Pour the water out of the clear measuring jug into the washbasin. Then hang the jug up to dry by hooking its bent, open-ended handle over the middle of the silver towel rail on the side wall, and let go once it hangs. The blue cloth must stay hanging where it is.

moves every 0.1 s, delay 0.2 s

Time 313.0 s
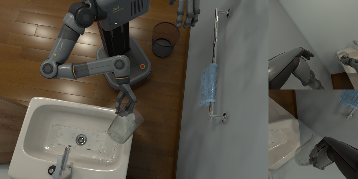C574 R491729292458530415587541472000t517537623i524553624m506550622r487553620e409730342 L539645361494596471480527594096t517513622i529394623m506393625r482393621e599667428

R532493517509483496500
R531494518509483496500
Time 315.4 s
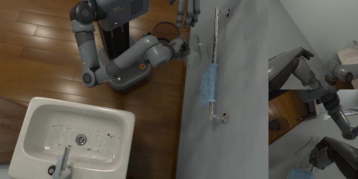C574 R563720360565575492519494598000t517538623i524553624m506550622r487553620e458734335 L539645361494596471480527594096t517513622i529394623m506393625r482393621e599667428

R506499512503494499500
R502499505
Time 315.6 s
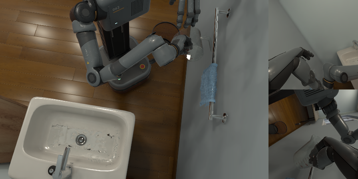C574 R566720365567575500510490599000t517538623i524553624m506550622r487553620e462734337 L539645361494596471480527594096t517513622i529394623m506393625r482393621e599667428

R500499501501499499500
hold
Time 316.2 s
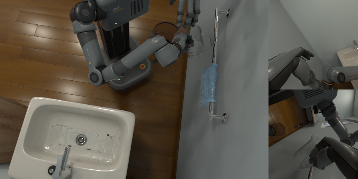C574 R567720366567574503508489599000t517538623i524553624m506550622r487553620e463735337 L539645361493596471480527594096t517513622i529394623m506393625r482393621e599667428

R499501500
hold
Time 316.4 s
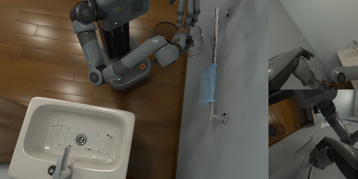C574 R567720366567574503508489599000t517538623i524553624m506550622r487553620e463735337 L539645361493596471480527594096t517513622i529394623m506393625r482393621e599667428

R500500500
hold
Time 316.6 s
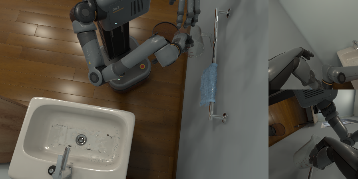C574 R566721366567574503508489599000t517538623i524553624m506550622r487553620e463735337 L539645361493596471480527594096t517513622i529394623m506393625r482393621e599667428

hold
R501500499
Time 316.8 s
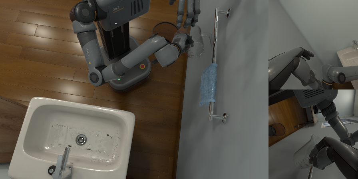C574 R566721366567574503508489599000t517538623i524553624m506550622r487553620e463735337 L539645361493596471480527594096t517513622i529394623m506393625r482393621e599667428

R503501498500501499500
R506503495498502498500
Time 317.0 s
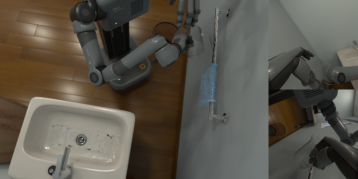C574 R567721366567574503508489599000t517538623i524553624m506550622r487553620e463735337 L539645361493596471480527594096t517513622i529394623m506393625r482393621e599667428

R509504493497502497500
R511506491497502497500
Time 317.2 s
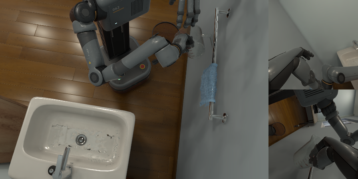C574 R568721365568573501509490599000t517538623i524553624m506550622r487553620e463735337 L539645361494596471480527594096t517513622i529394623m506393625r482393621e599667428

R512508490498502497500
R512511492498502497500
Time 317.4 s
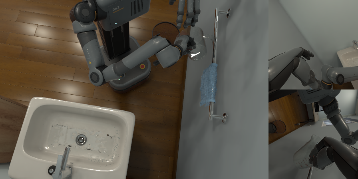C574 R570723363569572499510492599000t517538623i524553624m506550622r487553620e464735337 L539645361494596471480527594096t517513622i529394623m506393625r482393621e599667428

R511513493
R510515495
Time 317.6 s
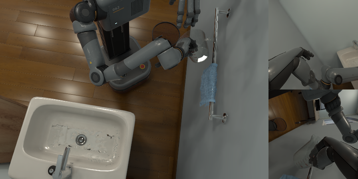C574 R573725361571571496512493599000t517538623i524553624m506550622r487553620e464736338 L539645361494596471480527594096t517513622i529394623m506393625r482393621e599667428

R510517496500500499500
R510519497
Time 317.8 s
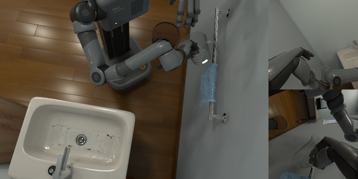C574 R576728359571570496512494599000t517538623i524553624m506550622r487553620e465737339 L539645361494596471480527594096t517513622i529394623m506393625r482393621e599667428

R510519496
R510517496
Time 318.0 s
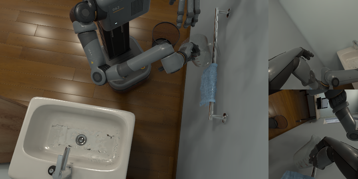C574 R578733359571570496512494599000t517538623i524553624m506550622r487553620e465738339 L539645361494596471480527594096t517513622i529394623m506393625r482393621e599667428

R509517497
R507515498499500498500
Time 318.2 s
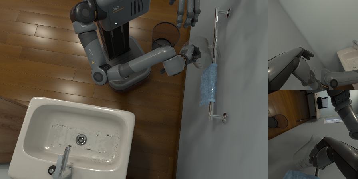C574 R580737358571570496512494599000t517538623i524553624m506550622r487553620e466739340 L539645361494596471480527594096t517513622i529394623m506393625r482393621e599667428

R506513498499500497500
R505512498500500497500
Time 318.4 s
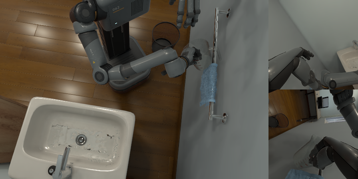C574 R582740357572569496512494599000t517538623i524553624m506550622r487553620e467740341 L539645361494596471480527594096t517513622i529394623m506393625r482393621e599667428

R504512498500500496500
R503510499499501496500
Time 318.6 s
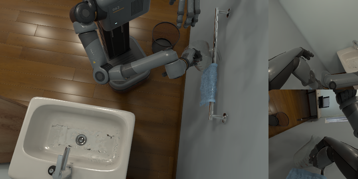C574 R583743356573568496511494599000t517538623i524553624m506550622r487553620e467741342 L539645361494596471480527594096t517513622i529394623m506393625r482393621e599667428

R502508499499501497500
R501505500500500498500
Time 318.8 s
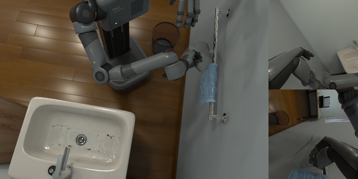C574 R584745356575566495512495599000t517538623i524553624m506550622r487553620e466743343 L539645361493596471480527594096t517513622i529394623m506393625r482393621e599667428

R501503500
R500501500500500499500
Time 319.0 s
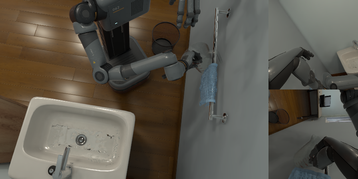C574 R585747356576565494512495599000t517538623i524553624m506550622r487553620e466744343 L539645361493596471480527594096t517513622i529394623m506393625r482393621e599667428

R500500500
Rt502529486i499485493m500491495r500495498
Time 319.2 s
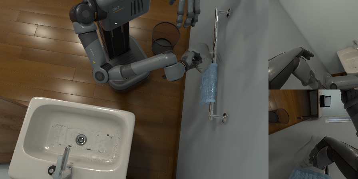C574 R585747356576564494512495599000t517538623i524553624m506550622r487553620e466744344 L539645361493596471480527594096t517513622i529394623m506393625r482393621e599667428

hold
Rt501523490i499489495m500493496r500496498
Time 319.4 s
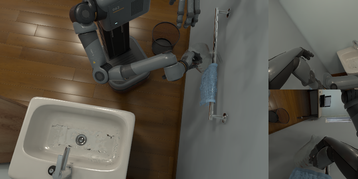C574 R585747356576564494512495599000t517538623i524553624m506550622r487553620e466744344 L539645361493596471480527594096t517513622i529394623m506393625r482393621e599667428

Rt501508498i500496499m500498499r500499499
R499499500t500499500i500501500m500501500r500500499
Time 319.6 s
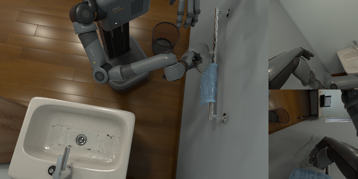C574 R585747356576564494512495599000t517538623i524553624m506550622r487553620e466744344 L539645361493596471480527594096t517513622i529394623m506393625r482393621e599667428

Rt500499500i500501500m500501500r500501500
R499499500t500499500i500502500m500502500r500501500
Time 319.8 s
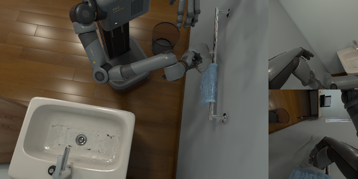C574 R585747356576564494512495599000t517536624i524554624m506551623r487555620e466744344 L539645361493596471480527594096t517513622i529394623m506393625r482393621e599667428

Rt500499500i500503500m500502500r500501500
Rt500496499i501507500m500506500r500505500
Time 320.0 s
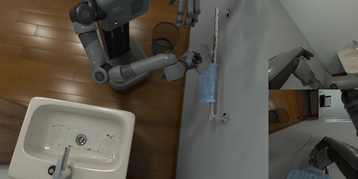C574 R585747356576564494512495599003t517535624i524555624m506552623r487556621e465744344 L539645361493596471480527594096t517513622i529394623m506393625r482393621e599667428

R499498501t500489499i501512500m500513501r499508500
R497496501t500485500i501516500m500513501r499513500
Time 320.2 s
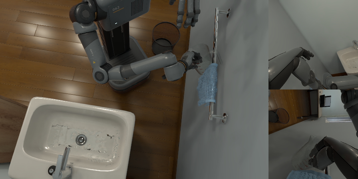C574 R585747356576564494512495599006t517533624i524558624m506554623r486557621e465744344 L539645361494596471480527594096t517513622i529394623m506393625r482393621e599667428

R494493501t500484500i502516500m500515501r499514500
R490489501t500490500m500514501r499511500
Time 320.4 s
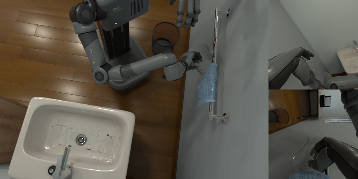C574 R584746356577564494512495599024t517525623i525567624m506564623r486564621e465744343 L539645361493596471480527594096t517513622i529394623m506393625r482393621e599667428

R488486501r499509500
R487484502
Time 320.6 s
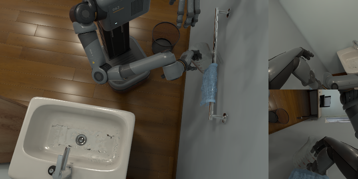C574 R582744356576564494512495599041t517517623i526576624m506573624r485573621e464744343 L539645361493596471480527594096t517513622i529394623m506393625r482393621e599667428

R485481502
R483478502
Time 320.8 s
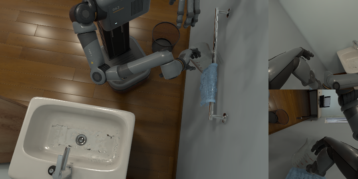C574 R579740357577564494512495599046t517515623i526577624m506577624r485577621e462744342 L539645361493596471480527594096t517513622i529394623m506393625r482393621e599667428

R481473503
R479468504
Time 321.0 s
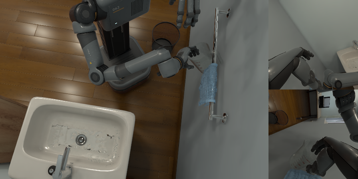C574 R576736357577564494512495599046t517515623i526577624m506578624r485578621e460743341 L539645361493596471480527594096t517513622i529394623m506393625r482393621e599667428

R479468505
R481471504
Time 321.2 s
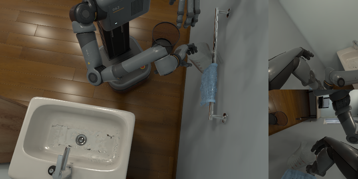C574 R571729358577564494512495599046t517515623i526578624m506578624r485578621e458741339 L539645361493596471480527594096t517513622i529394623m506393625r482393621e599667428

R486478503
R492486501
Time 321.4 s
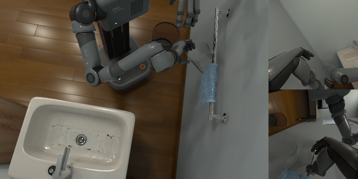C574 R567722359577564494512495599046t517515623i526578624m506578624r485578621e457739338 L539645361493596471480527594096t517513622i529394623m506393625r482393621e599667428

R497494501
hold
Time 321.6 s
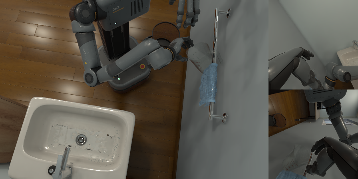C574 R565719359577564494512495599046t517515623i526578624m506578624r485578621e456738337 L539645361493596471480527594096t517513622i529394623m506393625r482393621e599667428

R500500500
hold
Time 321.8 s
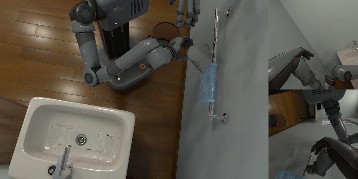C574 R564719360577564494512495599046t517515623i526578624m506578624r485578621e456738337 L539645361493596471480527594096t517513622i529394623m506393625r482393621e599667428

hold
hold
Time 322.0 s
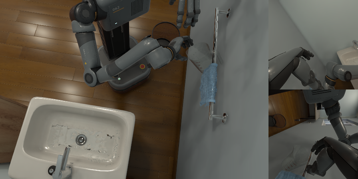C574 R564719360577564494512495599046t517515623i526578624m506578624r485578621e456738337 L539645361494596471480527594096t517513622i529394623m506393625r482393621e599667428

hold
hold
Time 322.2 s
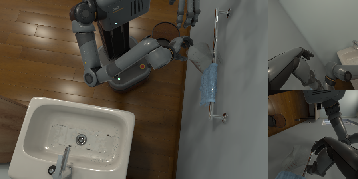C574 R564719359577564494512495599046t517515623i526578624m506578624r485578621e456738337 L539645361494596471480527594096t517513622i529394623m506393625r482393621e599667428

hold
hold
